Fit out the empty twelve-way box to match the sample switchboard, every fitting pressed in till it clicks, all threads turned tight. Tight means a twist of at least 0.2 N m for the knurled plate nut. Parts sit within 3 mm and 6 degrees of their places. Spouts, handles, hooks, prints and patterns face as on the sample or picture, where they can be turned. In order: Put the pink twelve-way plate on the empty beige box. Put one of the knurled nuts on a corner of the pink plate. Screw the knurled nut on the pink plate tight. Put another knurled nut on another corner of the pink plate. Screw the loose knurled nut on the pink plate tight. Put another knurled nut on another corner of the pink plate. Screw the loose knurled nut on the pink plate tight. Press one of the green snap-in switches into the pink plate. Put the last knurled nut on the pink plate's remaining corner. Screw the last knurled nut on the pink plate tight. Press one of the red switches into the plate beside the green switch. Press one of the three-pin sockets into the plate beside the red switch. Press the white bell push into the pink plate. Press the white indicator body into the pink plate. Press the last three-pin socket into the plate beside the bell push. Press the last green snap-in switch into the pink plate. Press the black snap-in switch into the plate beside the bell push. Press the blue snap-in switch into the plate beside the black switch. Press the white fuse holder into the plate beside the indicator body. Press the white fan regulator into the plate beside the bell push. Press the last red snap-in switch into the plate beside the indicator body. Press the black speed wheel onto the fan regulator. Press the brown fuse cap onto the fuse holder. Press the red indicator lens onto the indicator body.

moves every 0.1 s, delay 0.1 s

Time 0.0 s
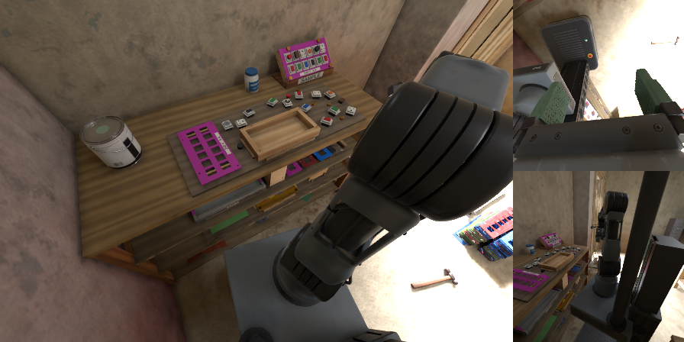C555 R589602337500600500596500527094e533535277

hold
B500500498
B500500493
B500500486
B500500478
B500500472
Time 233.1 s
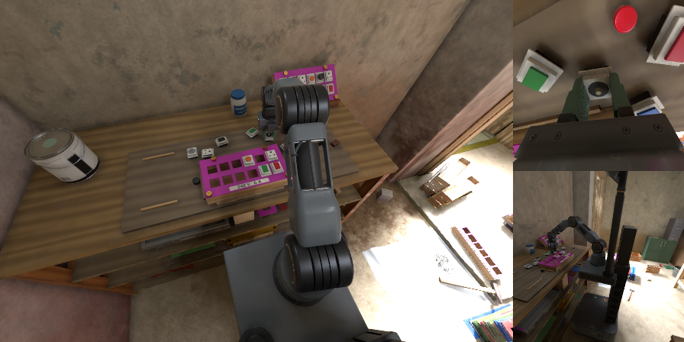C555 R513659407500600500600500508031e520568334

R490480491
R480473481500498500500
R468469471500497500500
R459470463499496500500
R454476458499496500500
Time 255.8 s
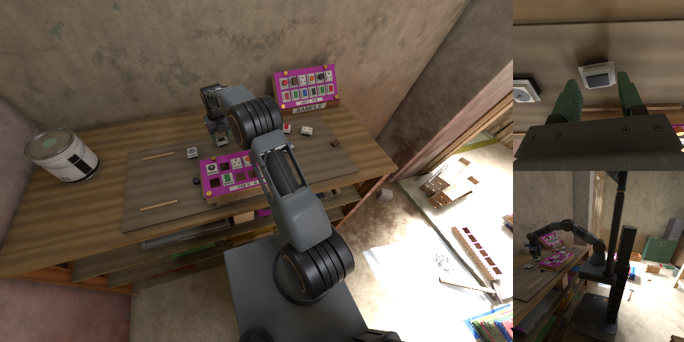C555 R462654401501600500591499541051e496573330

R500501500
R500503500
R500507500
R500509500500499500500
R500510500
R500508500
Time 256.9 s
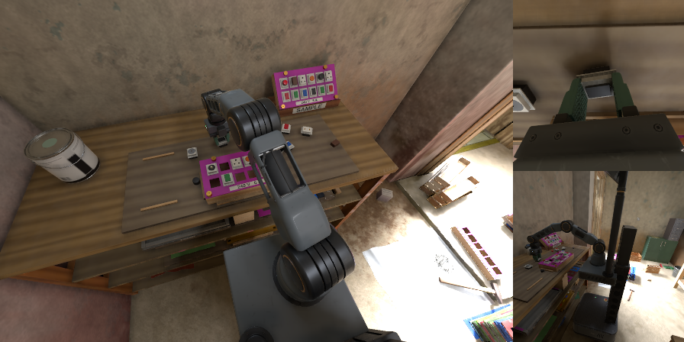C555 R462659401501600500591499542037e496576331

R500500500500500500490
R500499500500500500490
R500494500500501500490
R502487497500503500500
R508479489500511500500
R515473479500522500500
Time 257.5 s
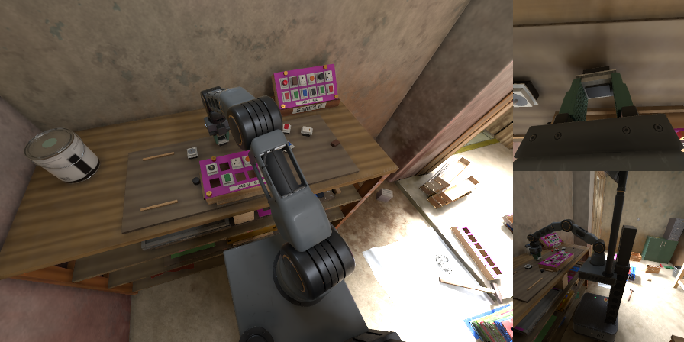C555 R463655399501600500593499538036e496574330

R524469467500535500500
R531470457499545500500
R536475451499551500500
R537483449499553500500
R537491449499553500500
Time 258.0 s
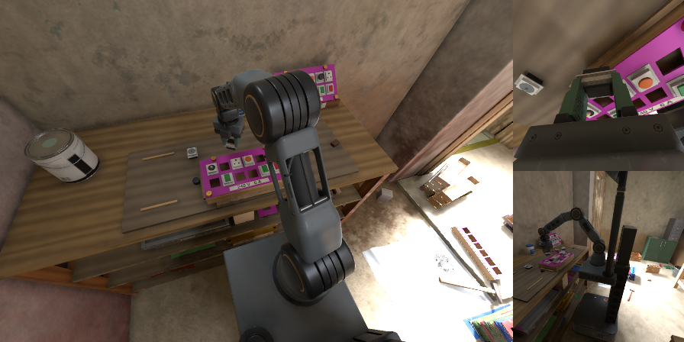C555 R477641378500600500593500462036e506551314

R536497450499552500500
R532500455499547499500
R526501463499539499500
R517503477499525500500
R510505488499513500500
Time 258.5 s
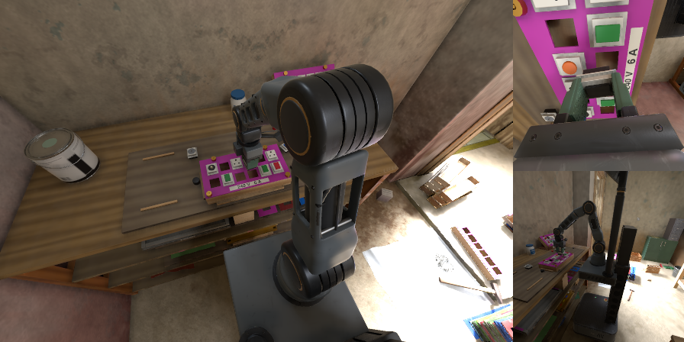C555 R493640354499600500533500406036e517538293

R504509496500505499500
R501512499
R500512500500500500500
R500509500
R500506500
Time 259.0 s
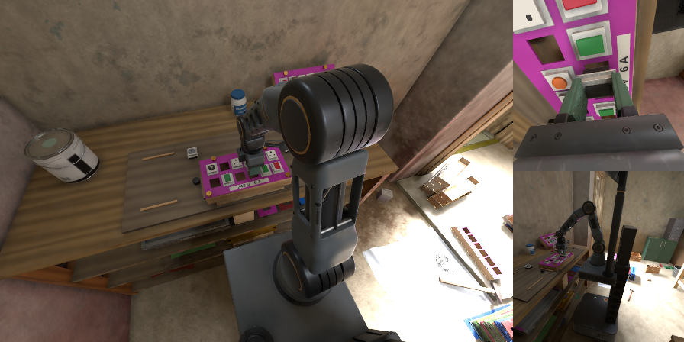C555 R495645352500600499526499403036e517539293

hold
hold
R500500500
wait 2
R500503501
R500506501
R500508501
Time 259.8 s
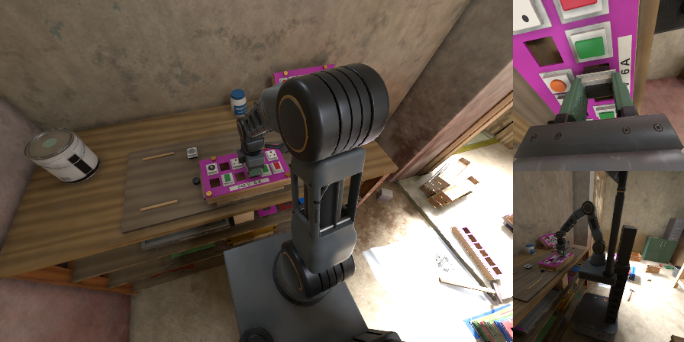C555 R495647352500600500526500404036e517539295

R500509500
R500506500
hold
R500500500
hold
R500501500
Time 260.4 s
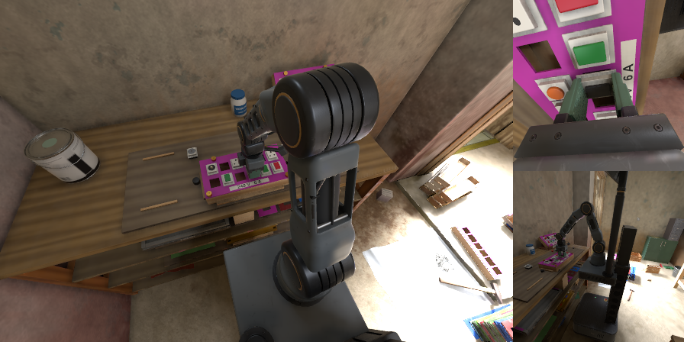C555 R495650352500600500526500404036e516540297

R500506500
R500511500
R500513500
R500518500
hold
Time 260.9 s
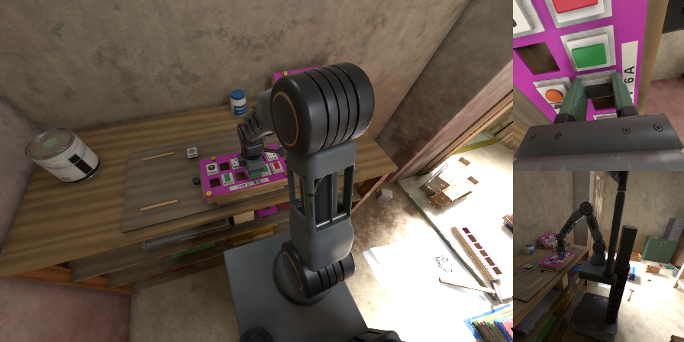C555 R494652353499600500526500404036e515541299

hold
R500511500
R500505500
R500501500
R500499500
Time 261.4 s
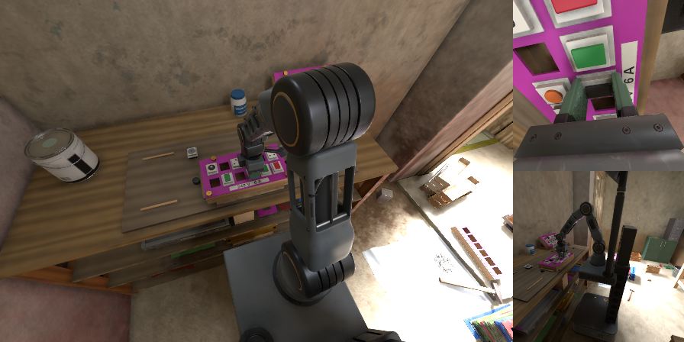C555 R495652352500600500526500404036e515540298

R500498500
hold
hold
R500498500500500500510
R500498500500500500506
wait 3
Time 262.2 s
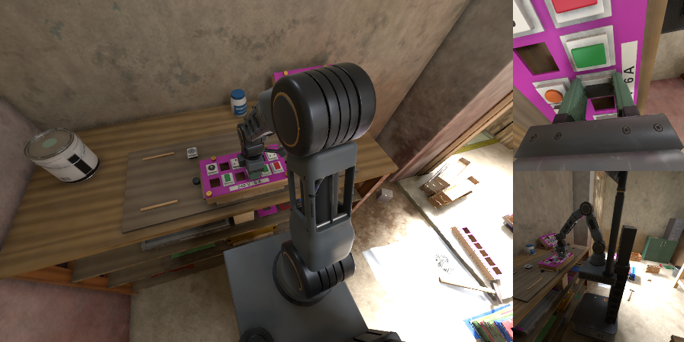C555 R495651352500600500526500404043e516540298

hold
R500498500
R500493500
R500488500
R500485500
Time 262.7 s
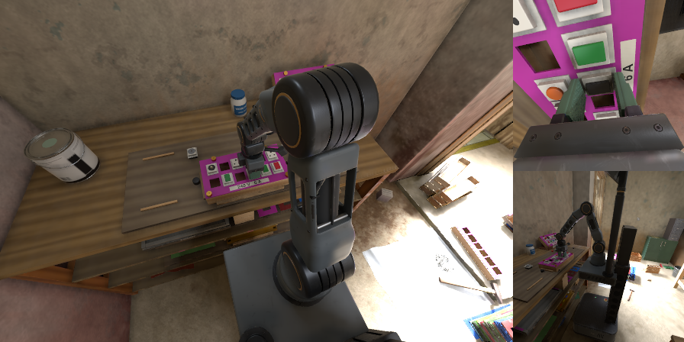C555 R495650352500600500526500404042e516540297

R503487503500503500500
R507492508500507500500
R516497518500515500509
R527500530500526500500
R537501541500536500500
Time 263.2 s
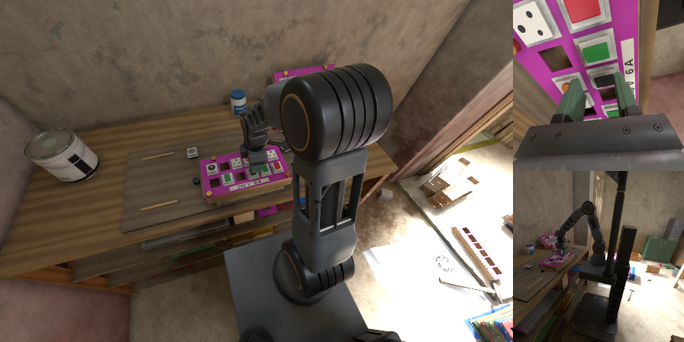C555 R498644356500600500515500401042e518539296

R543500548500542500500
R545500550500544500500
R546501550500544500500
R541501545500540500500
R532501536500532499500
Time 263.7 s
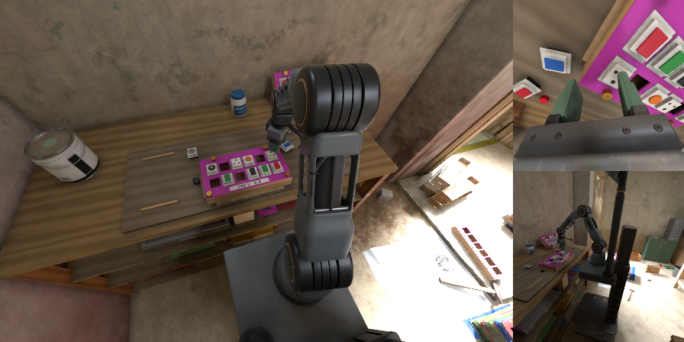C555 R522644380499600500442499419051e525546311

R521500524500521499500
R510500512501510500500
R503504504501503500500
R500510501
R500516500
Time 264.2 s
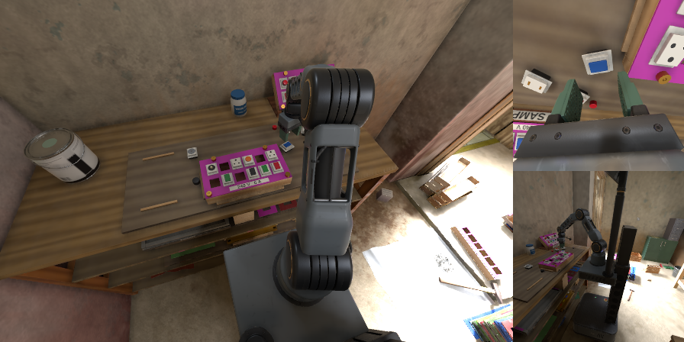C555 R532645391499600500418499443051e529552319

R500521499
R500519500
R500512500
R500505500
hold
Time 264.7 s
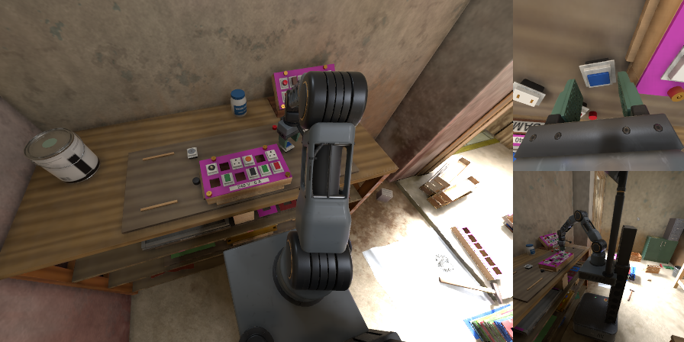C555 R532654391499600500418499443051e529555323

hold
R500504500
R500507500
R500510500
R500510499
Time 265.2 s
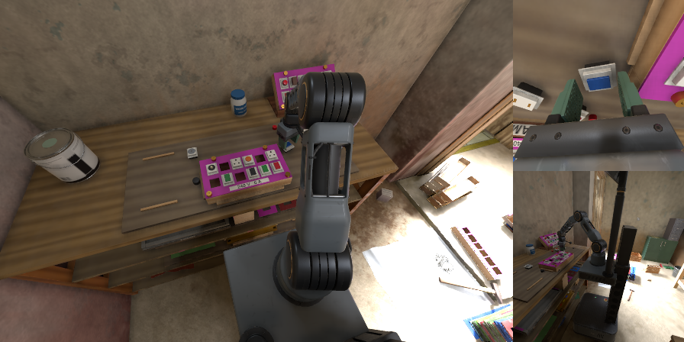C555 R532656391499600500418500443051e529556324

R500508499
R500504500500501500460
R500502501500501500460
R500501500500500500460
R500500500500499500460
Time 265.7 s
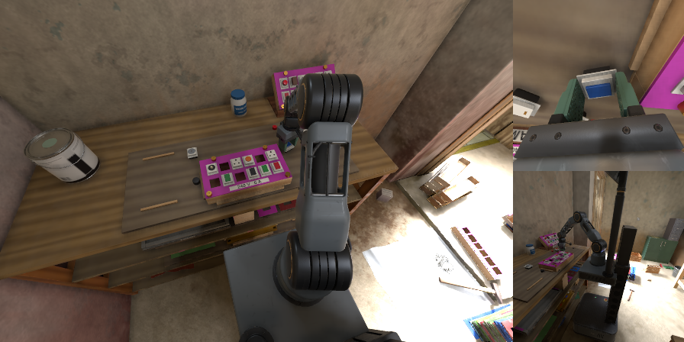C555 R532659391499600500418499443041e529557325

R500500500500500500463
hold
R500499500
R500494500
R500487500
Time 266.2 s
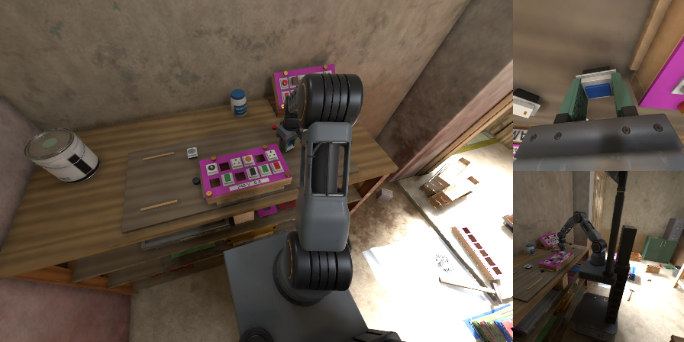C555 R532659391499600500418499443036e529557325

R500478500
R499471499500499500500
R495467496500496500500
R490466491500493500500
R478470480500484500500
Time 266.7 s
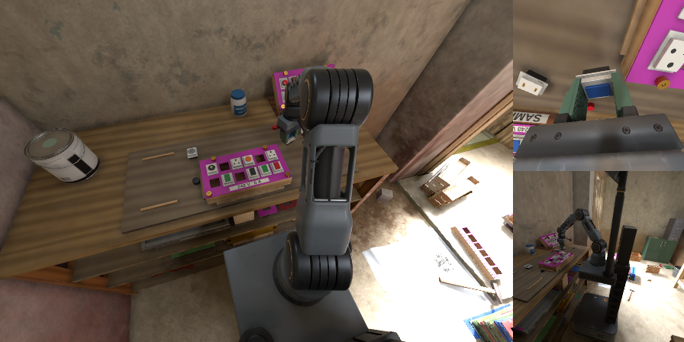C555 R530645390499600501420500440036e528552319

R466475469500475500500
R457484461500468500500
R451493456499463500500
R449498453499462500500
R449500453499462500500
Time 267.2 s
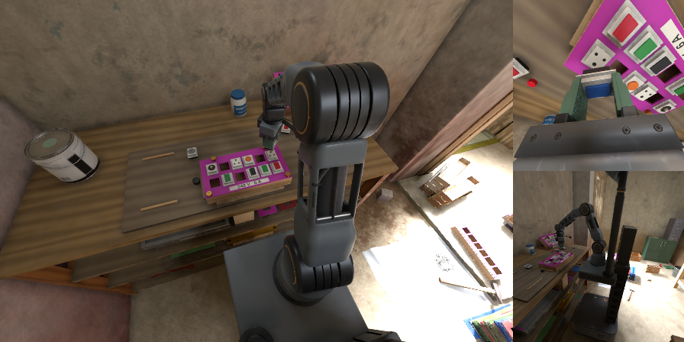C555 R509635371500600500463500407036e522542303

R450500454500463500500
R454500458500466501500
R465501467499474501500
R476501478499482501500
R488501490499491501500
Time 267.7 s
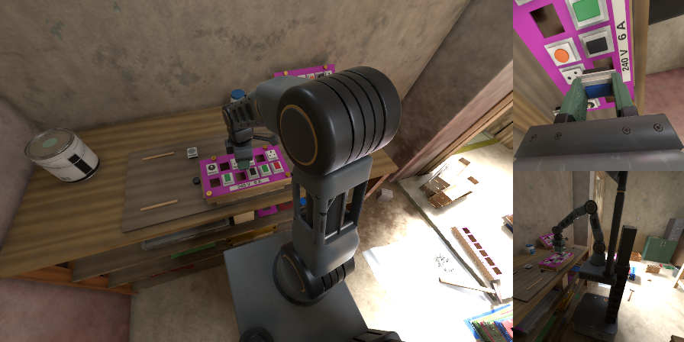C555 R486635351500600500521500402036e517537290

R496502497500497500500
R499509500
R500516500
R500521500
R501522500
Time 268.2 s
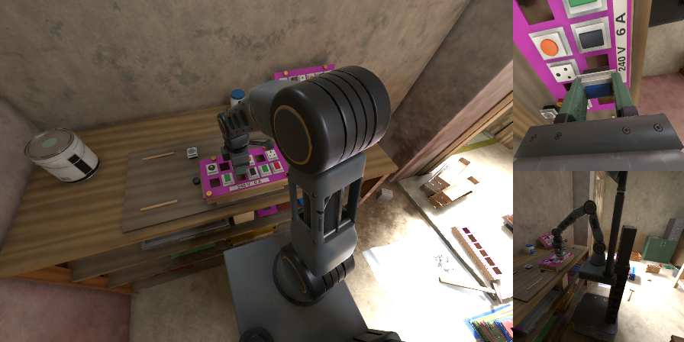C555 R483640349500600500526500404036e515538290

R500516500
R500508500
hold
hold
hold
R500503500
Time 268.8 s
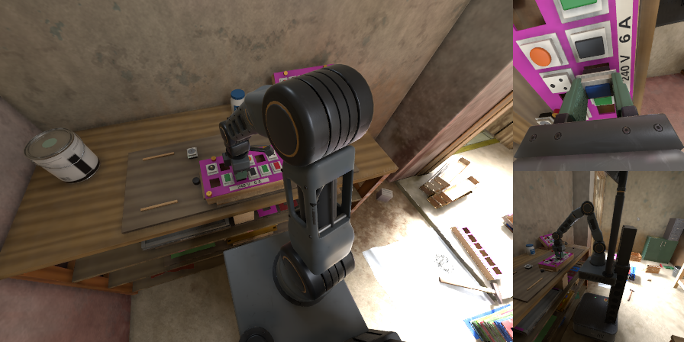C555 R484646349500600500526500404036e513540294

R500507501
R501509501
R501509500
R500507500
hold
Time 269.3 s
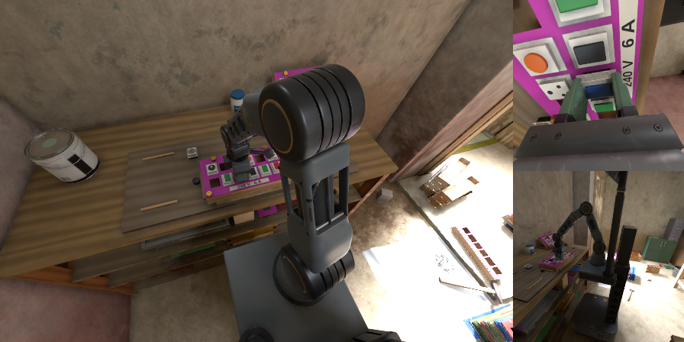C555 R484650349500600500526500404036e512540297

hold
hold
R500505500
R500511500
R500514500
R500518500
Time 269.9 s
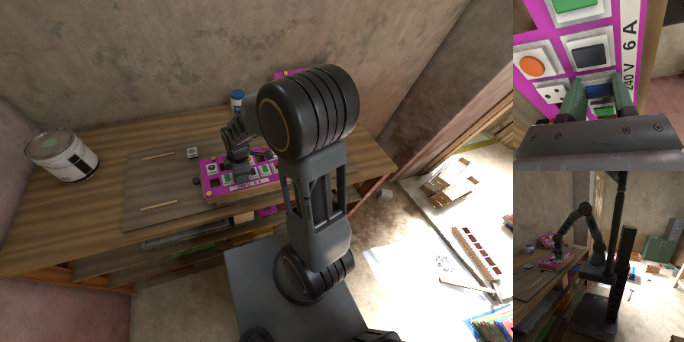C555 R483652349500600500526500404036e511541298

R500519500
R501517500
R499501502500500500500
hold
hold
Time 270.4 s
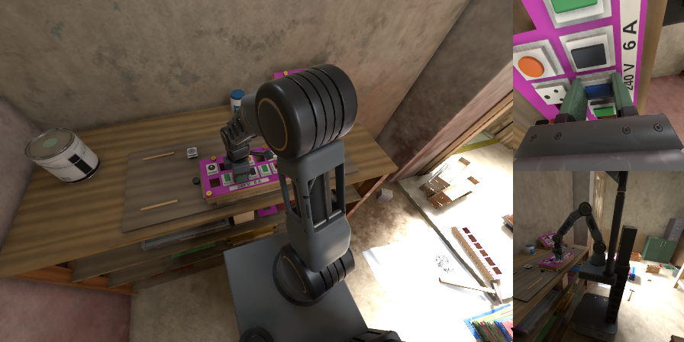C555 R484652349500600499526499404036e511541298

hold
hold
R500500501
hold
R500499501
R500499501501500500500
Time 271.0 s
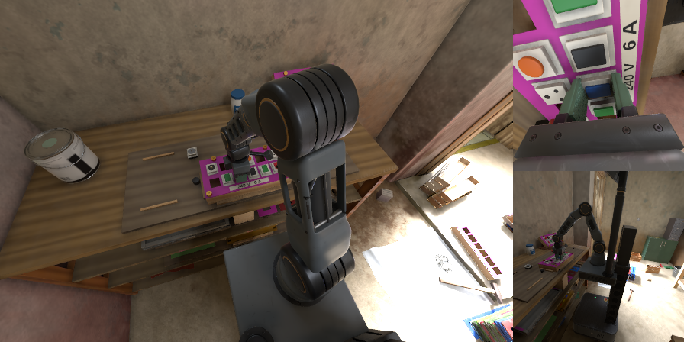C555 R484652349500600499526499404036e511541298

hold
hold
R500499501501500500510
R500499501501500500506
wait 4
R500498500
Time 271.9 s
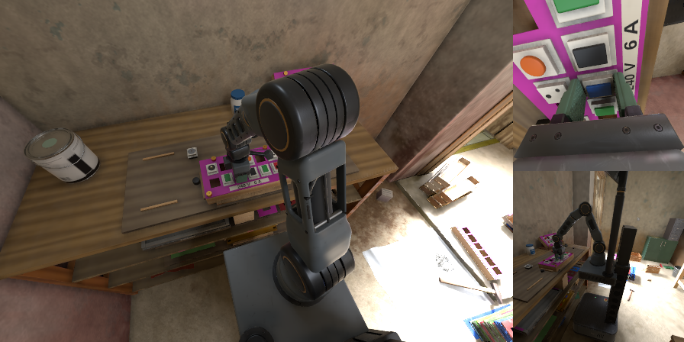C555 R483652349500600500526500404042e511541298

R500494500
R500489500
R500485499
R502485501
R506491506500498500500
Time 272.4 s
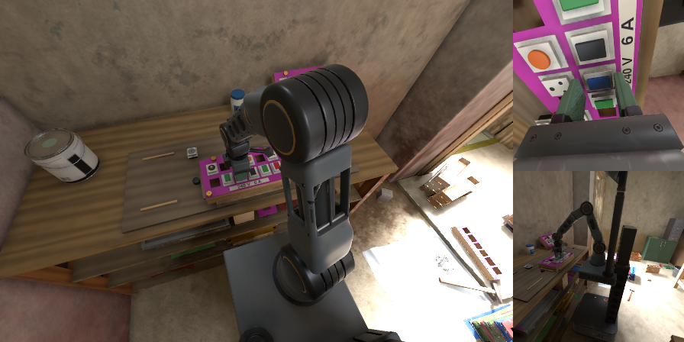C555 R483647349500600500526500404042e513540295

R513496514500494500509
R525499524500489500500
R536500532500485500500
R542501539500482500500
R545501543500481500500
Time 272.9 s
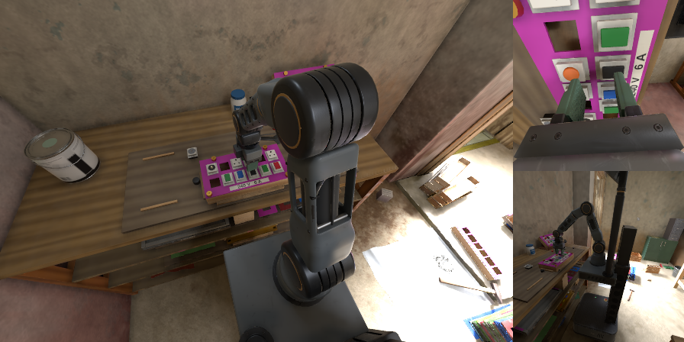C555 R494644359500600500541500409042e516540298

R547501544500481499500
R547500544501480499500
R547500543501480500500
R547501543500480500500
R547503544500480499500
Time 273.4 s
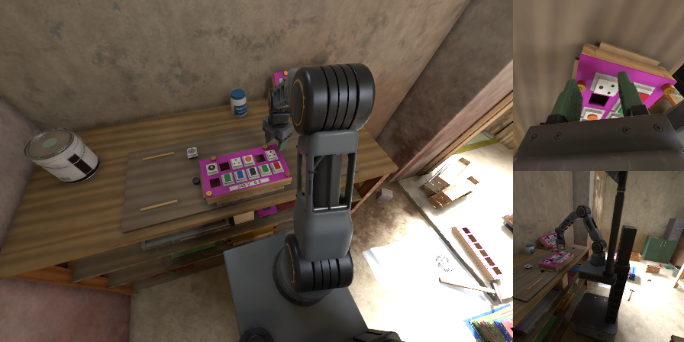C555 R520644382499600500571500430051e524547312

R546506544501480499500
R546511544501481500500
R545514542501481500500
R542516539501482500500
R534515532501485499500
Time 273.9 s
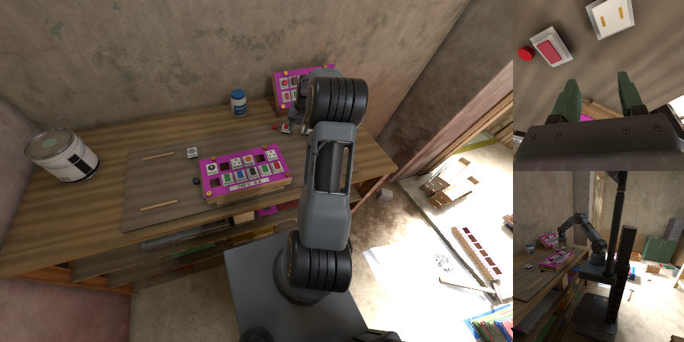C555 R545648404500600499592500460051e535562329

R522513522501490499500
R512509512501495500500
R505505505500498500500
R501502502
hold
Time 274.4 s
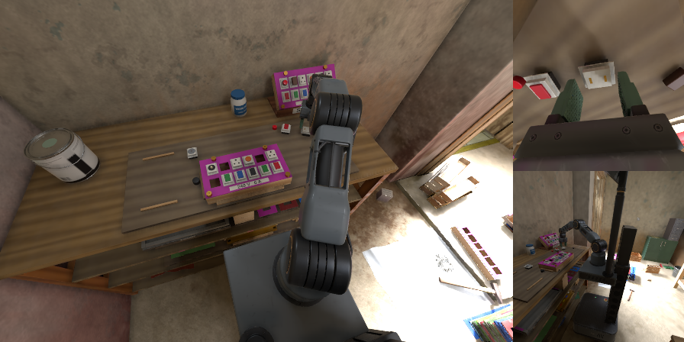C555 R557654415500600500597500476051e540575337

hold
hold
R499503500
R499507499501500500500
R500510499
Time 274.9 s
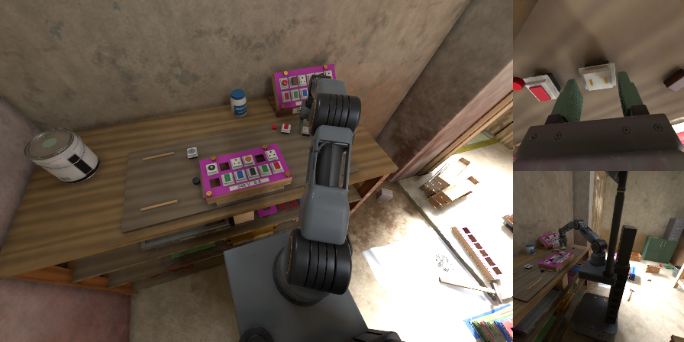C555 R557655415500600500597500476051e540576337

R500510499
R500508500
R500504500500500500460
R500501500500500500460
R500500500500500500460
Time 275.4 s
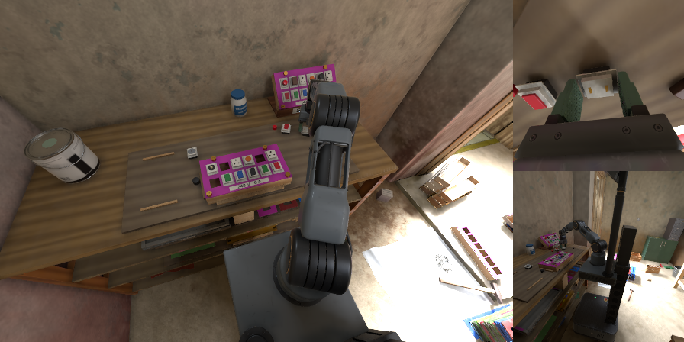C555 R557659414500600500597500476051e540577338

hold
R500500500500500500460
R500500500500500500460
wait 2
R500499500
R499494500
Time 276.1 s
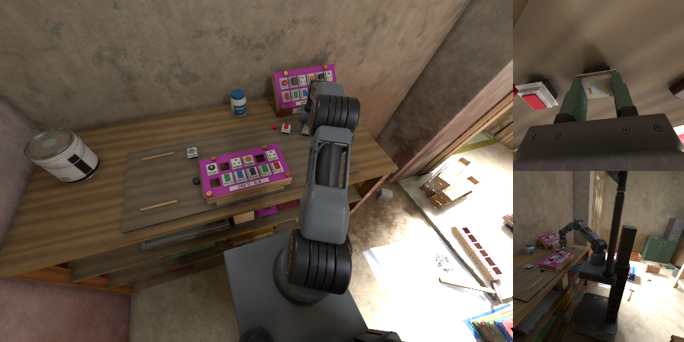C555 R557659414500600500597500476036e540577338

R497487498500501500500
R488478492500504500500
R477471485500508500500
R463465477500513500500
R453464470499517500500
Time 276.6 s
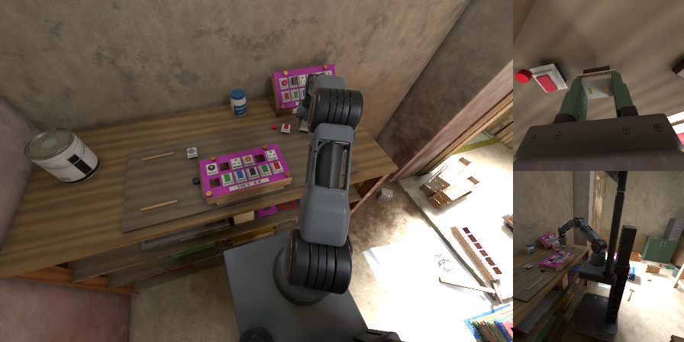C555 R551650411500600501595500470036e537569334

R447467466499519500500
R445472465499519500500
R444481465499519501500
R444490464499519501500
R444496464499520500500
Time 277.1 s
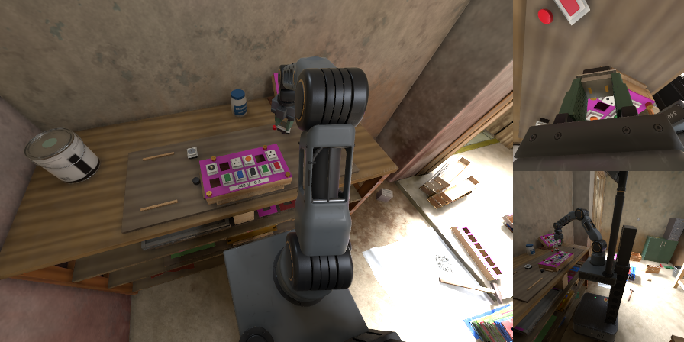C555 R523634394501600501580500439036e525550317

R445499465500520500500
R445500465500519501500
R444500465499519501500
R444500464499520501500
R446501465499519500500
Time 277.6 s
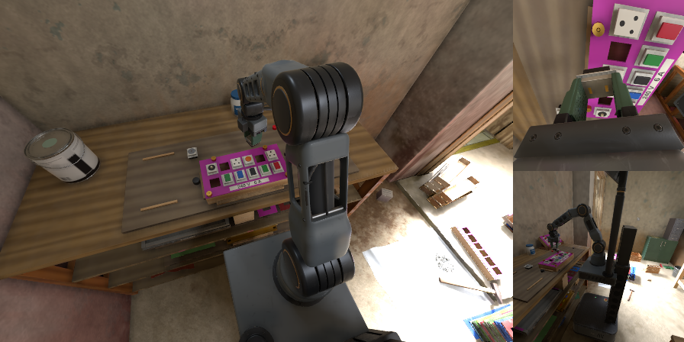C555 R492633375501600500553500415036e515544305

R452500470500517500500
R461500476500513501500
R475501485500508501500
R488504493499504500500
R496513498499502500500
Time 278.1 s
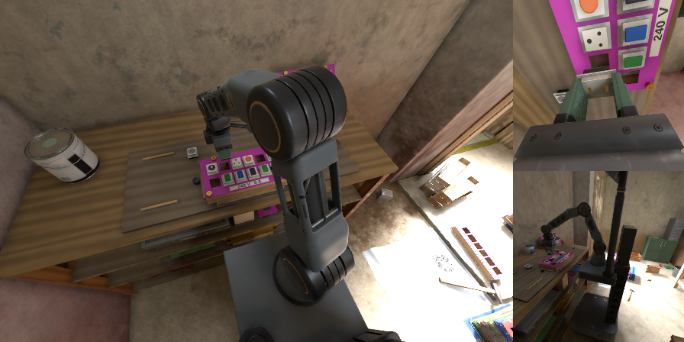C555 R470633361501600501528500404036e508542299

R499522500
R500526500
R500523500
R501516500
R501508500
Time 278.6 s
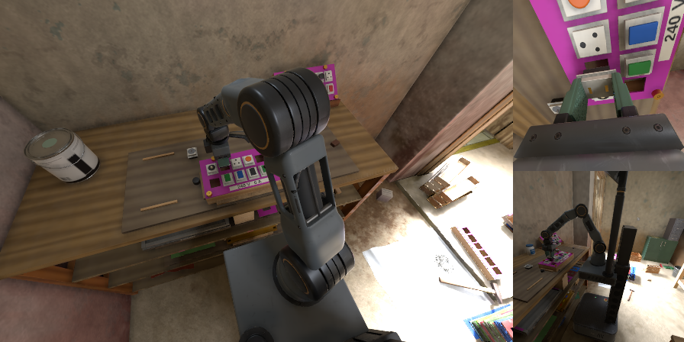C555 R468644361501600500526499404036e505545303

R500503500
hold
hold
hold
R500502501
R500505501
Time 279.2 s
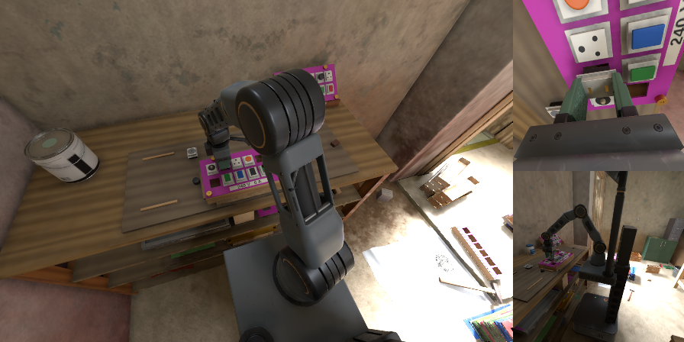C555 R468646361501600500526500404036e504546304

R500508501
R500510500
R500507500
hold
hold
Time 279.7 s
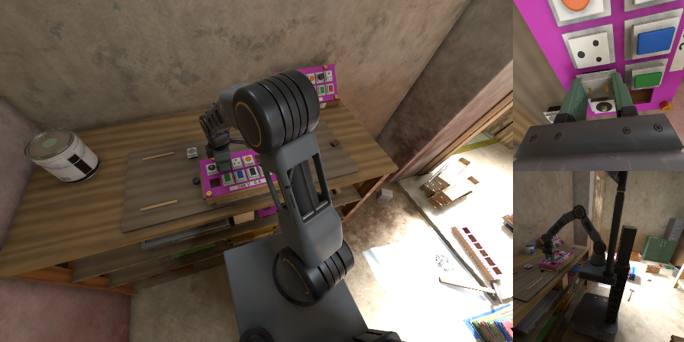C555 R468650361501600500526499404036e503547306

R500505500
R500511500
R500514500
R500517500
R500518500
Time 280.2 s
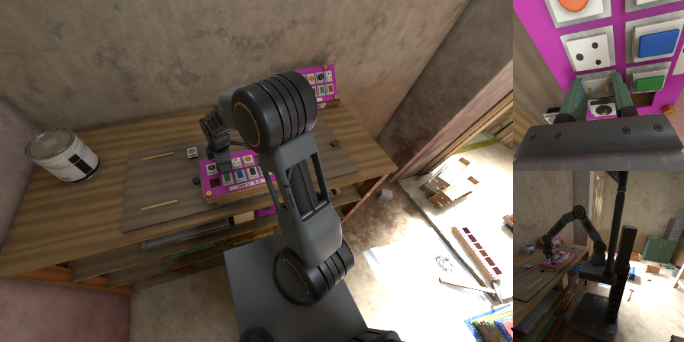C555 R468652362501600501526501404036e502548308

R500517500499501500500
R500511500
R500505500
R500501500
R500499500
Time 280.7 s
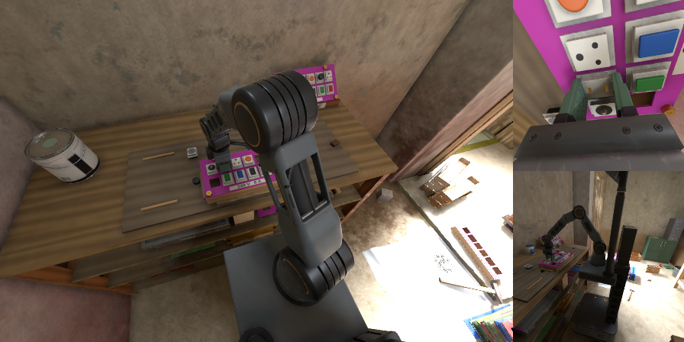C555 R468652361501600501526501404036e503548307

hold
hold
R500498500499500500510
R500498500499500500506
hold
hold
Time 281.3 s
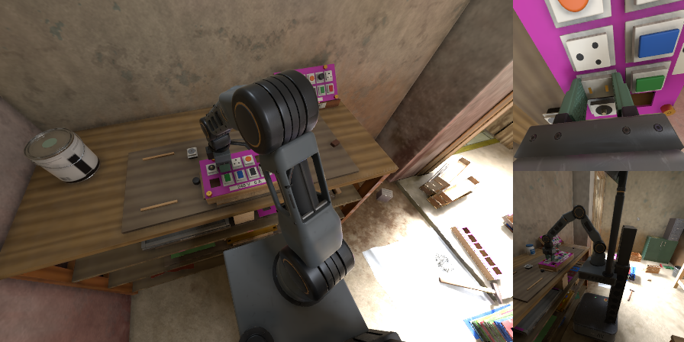C555 R468651361500600501526501404042e503548306

R500498500
R500494500
R500488500
R500484500
R497486502
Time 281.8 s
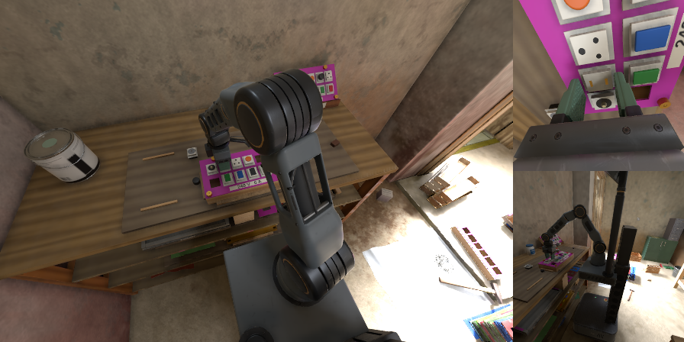C555 R468647361500600500526500404042e504547305

R492492505
R482498512500500500509
R468500520
R456503527
R449507532
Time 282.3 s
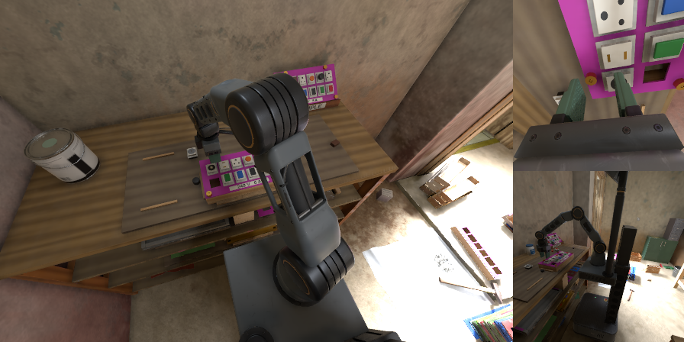C555 R458644368501600500526500403042e500549308

R449513532
R453518530500501501500
R463518523
R476516515
R487511508
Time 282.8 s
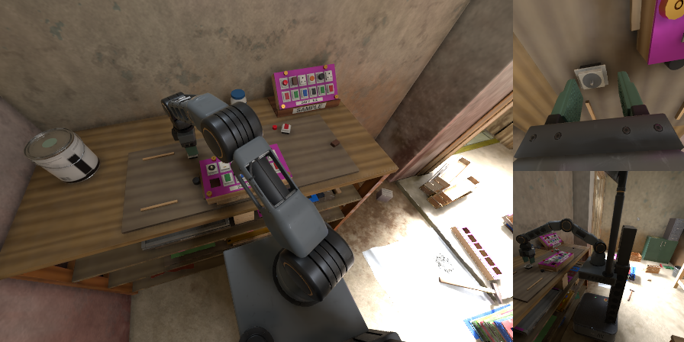C555 R434652383501600499525499403051e485572321

R495506504
hold
R501501500
hold
R500500500
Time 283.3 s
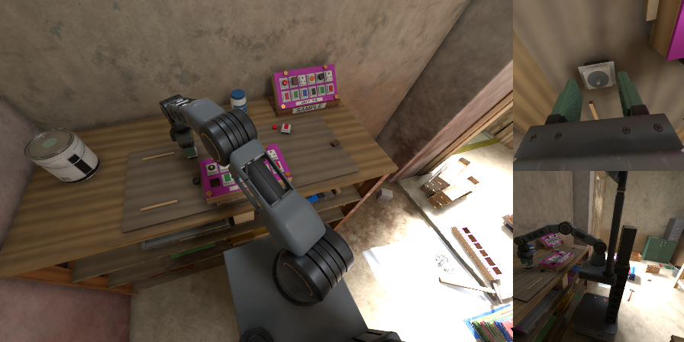C555 R432654385500600500525500403051e482577323

hold
R500502500
R500505500
R501508500
R501510500
R500510500
